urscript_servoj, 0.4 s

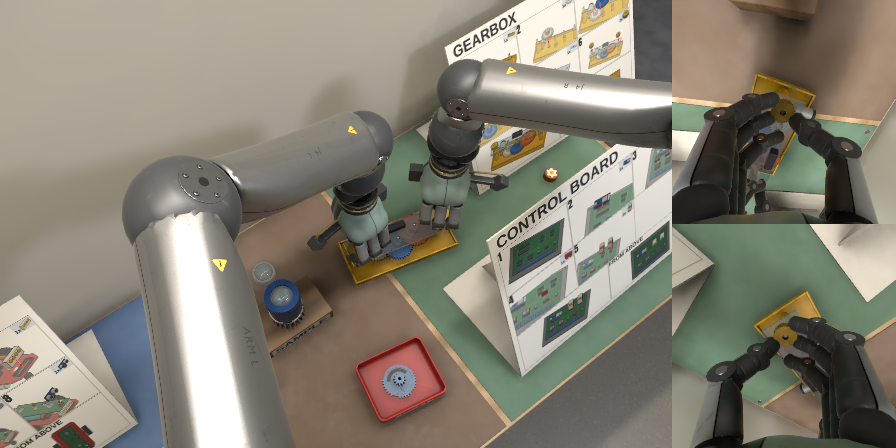R joints 80 13 -101 66 -74 -3 -16, 591 -80 68, -1 1 -100, -93 36 1, 13, tips 0 -14 143, 23 14 146, 0 17 147, -23 5 143. L joints 94 8 -127 77 -55 11 5, 569 70 69, -1 1 -100, 92 40 0, 13, tips 0 14 144, 23 -14 146, 0 -17 147, -23 -5 143. Torso joints 813. Base. Camera 157 172 961, 45 -7 -89, -25 -97 -5
servoj([1.3971, 0.2294, -1.7611, 1.1505, -1.2881, -0.0568, -0.2719]) # right
rq_move(229) # right
set_thumb([0.000, -0.014, 0.143]) # right
set_index([0.023, 0.014, 0.146]) # right
set_middle([0.000, 0.017, 0.147]) # right
set_ring([-0.023, 0.005, 0.143]) # right
servoj([1.6422, 0.1445, -2.2153, 1.3478, -0.9669, 0.2001, 0.0795]) # left
rq_move(228) # left
set_thumb([0.000, 0.014, 0.144]) # left
set_index([0.023, -0.014, 0.146]) # left
set_middle([0.000, -0.017, 0.147]) # left
set_ring([-0.023, -0.005, 0.143]) # left
set_torso([0.813])
set_base([0.000, 0.000, 0.0000])

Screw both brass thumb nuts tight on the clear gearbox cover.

servoj([1.3672, 0.2391, -1.6972, 1.1382, -1.3224, -0.1076, 0.0456]) # right
rq_move(255) # right
set_thumb([0.000, 0.001, 0.136]) # right
set_index([0.023, 0.004, 0.142]) # right
set_middle([0.000, 0.003, 0.142]) # right
set_ring([-0.023, 0.006, 0.143]) # right
servoj([1.6479, 0.1440, -2.2235, 1.3630, -0.9587, 0.1990, -0.2491]) # left
rq_move(255) # left
set_thumb([0.000, -0.003, 0.136]) # left
set_index([0.023, -0.004, 0.142]) # left
set_middle([0.000, -0.005, 0.142]) # left
set_ring([-0.023, -0.004, 0.143]) # left
set_torso([0.812])
set_base([0.000, 0.000, 0.0003])
